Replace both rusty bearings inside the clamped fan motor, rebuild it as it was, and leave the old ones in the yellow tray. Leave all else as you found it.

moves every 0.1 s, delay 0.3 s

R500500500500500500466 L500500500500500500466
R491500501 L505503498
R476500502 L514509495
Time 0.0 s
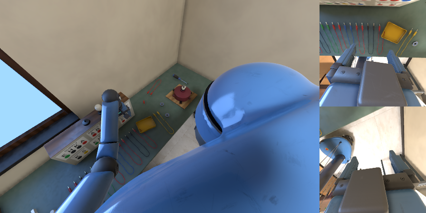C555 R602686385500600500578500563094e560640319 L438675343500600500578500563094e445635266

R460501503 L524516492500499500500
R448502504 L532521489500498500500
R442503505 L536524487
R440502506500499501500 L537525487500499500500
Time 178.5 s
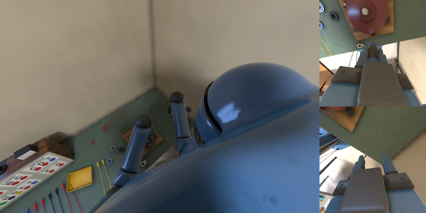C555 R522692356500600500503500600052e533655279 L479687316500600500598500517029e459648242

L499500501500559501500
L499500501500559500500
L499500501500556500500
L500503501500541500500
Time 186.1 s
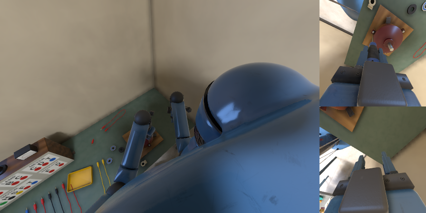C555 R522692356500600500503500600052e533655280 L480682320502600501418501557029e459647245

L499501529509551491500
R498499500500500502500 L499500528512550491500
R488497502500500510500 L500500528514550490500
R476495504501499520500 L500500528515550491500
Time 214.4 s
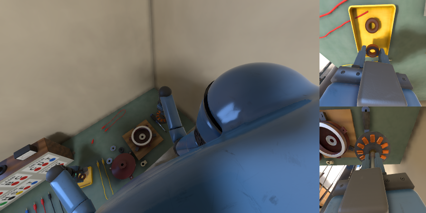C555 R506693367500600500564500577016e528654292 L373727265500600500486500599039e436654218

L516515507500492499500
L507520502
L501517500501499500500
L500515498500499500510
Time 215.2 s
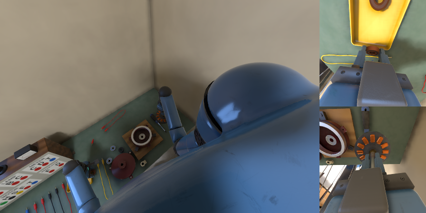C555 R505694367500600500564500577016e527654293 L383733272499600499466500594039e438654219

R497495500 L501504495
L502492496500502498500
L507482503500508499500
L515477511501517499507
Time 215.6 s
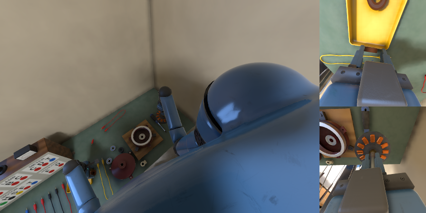C555 R505694367500600500564500577016e527654292 L383733272498600500466500594049e439654218

L526482519501528499500
L532488526501536500500
L535492529500540500500
L533494528500539500500
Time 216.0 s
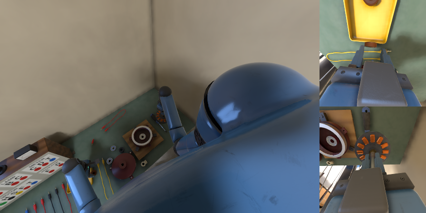C555 R506693367500600500564500577016e529653292 L389727274500600500478500598049e443654216

L527495523500532500500
L520496516500523499500
L510497507501512499500
L503498501
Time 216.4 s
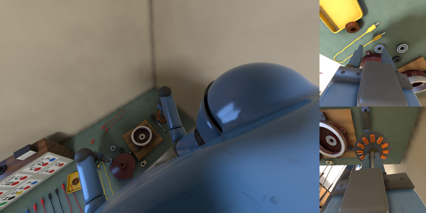C555 R505693367500600500564500577016e528654292 L402723286499600500535501594056e443654218

hold
L500500499500500500500
hold
L499500498500499500500
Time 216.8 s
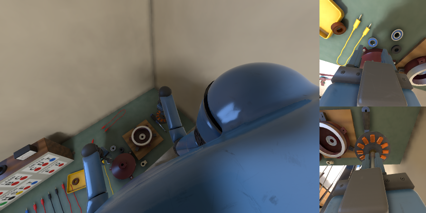C555 R506694367500600500564500577016e528654292 L408722291500600500554500584056e444654220

L495501494501492503500
L490502489501485507500
L487503486501480510500
L486503486501479511500
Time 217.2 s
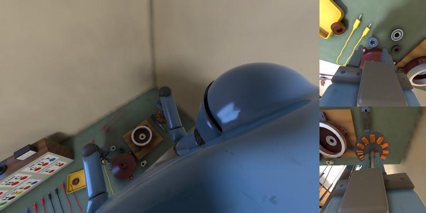C555 R506694367500600500564500577016e528654292 L408722291500600500554500584056e444654220

L486503485501478511500
L486503485502478511500
L486503484501479511500
L486503484501479510500
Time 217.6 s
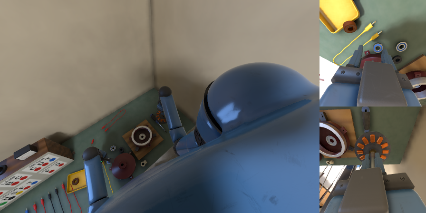C555 R506694367500600500564500577016e528654293 L402724286487599499529505596056e446655216

L486503484501478510500
L487502484501478511500
L489502485501480510500
L490502487501484508500
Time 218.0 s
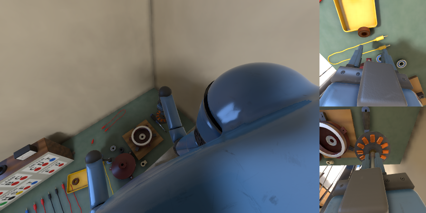C555 R506694367500600500564500577016e528654292 L396725280472596494495505600056e448655212

L494501492501491505500
hold
hold
hold
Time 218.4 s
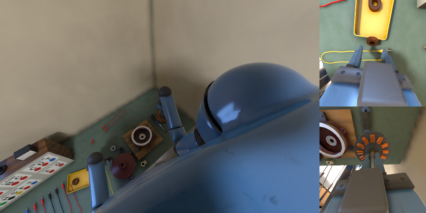C555 R506694367500600500564500577016e528654292 L391726274462591485466501594056e448655212

L496508498
L492517496
L491519496
L493516496
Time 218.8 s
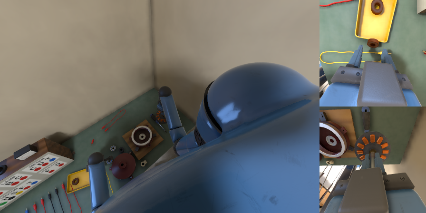C555 R506694367500600500564500577016e528654292 L390727273460591485464500593056e448655212

L494512497
L496509497
hold
hold
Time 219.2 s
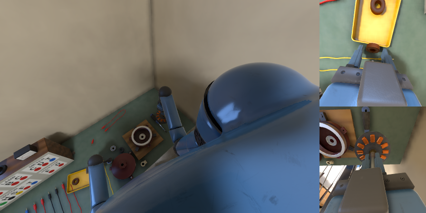C555 R506694367500600500564500577016e528654292 L387735271461591485464500593056e447655214

L500500499500500500474
L500500499
hold
hold
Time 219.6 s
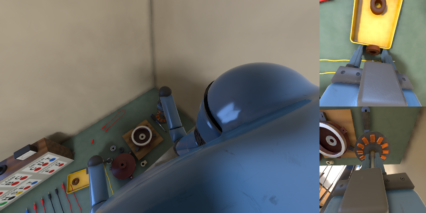C555 R506694367500600500564500577016e528654292 L386736271461591485464500593056e446655215

hold
hold
hold
hold
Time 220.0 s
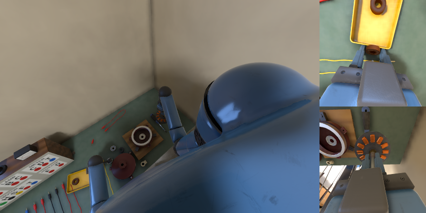C555 R506694367500600500564500577016e528654292 L386736271461591485464500593040e446655215

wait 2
L501489499
L502479499
L501476499501499497500
L498479498502499494500
L492487495505500488500
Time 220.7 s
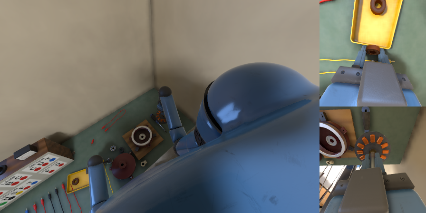C555 R506694367500600500564500577016e528654292 L386735271461591485464500593038e446655214

L488496492507500481500
L485499491509500477500
L485499490509500476500
L485499490509500477500
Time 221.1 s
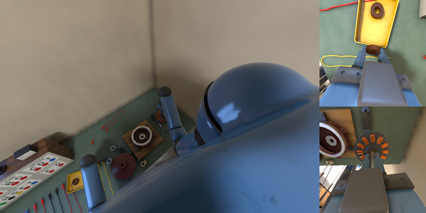C555 R505694367500600500564500577016e528654292 L385727271470595488463500593038e447655212

L485500491509500478500
L488506492507500481500
L492512494505500487500
L496518497502500494500
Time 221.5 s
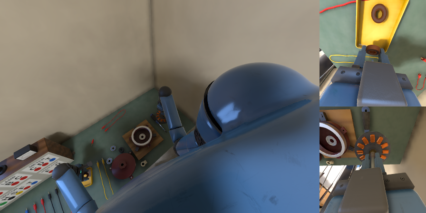C555 R506694367500600500564500577016e528654292 L379726267505600502463500593038e438654217

L499520498
L500516499500500500500
L501510499501500500510
L500504499
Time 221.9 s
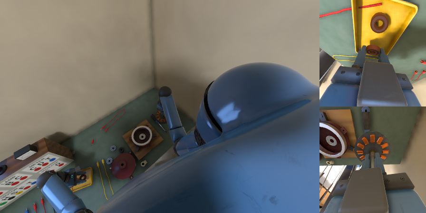C555 R506694367500600500564500577016e529654292 L375732265526596510463500593038e427651221

hold
hold
hold
hold
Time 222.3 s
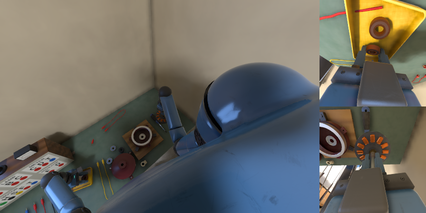C555 R506694367500600500564500577016e528654292 L375737265526596510463500593038e424650222

L500497499
L500487499
L502477500500501500500
L508474505501506502500
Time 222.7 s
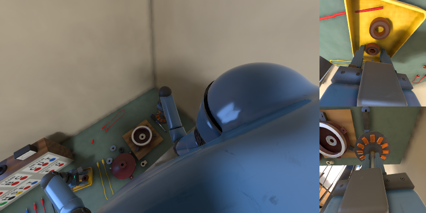C555 R506694367500600500564500577016e528654292 L375737265526596510463500593048e425650222

L516478511501512505507
L526485519502521508500
L534492526503528509500
L538495528502530509500
